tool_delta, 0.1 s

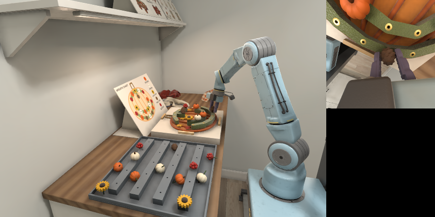R 280 416 1099, -18 98 -8, -43 -1 90, 29. Base. Camera 1363, -1 34 94, 100 4 0

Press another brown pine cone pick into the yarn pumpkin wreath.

R499501499501501500515 B500500500
